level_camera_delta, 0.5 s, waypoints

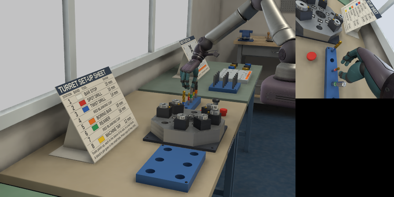R 226 456 1851, 0 100 0, -77 0 -64, 24, tips 15 27 125, 23 66 126, 6 66 126, -10 40 66, -22 39 60. Base. Camera 590, 1 27 96, 100 -2 0

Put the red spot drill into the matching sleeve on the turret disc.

R499532498500500500500t500500500i500500500m500500500r500500500l500500500
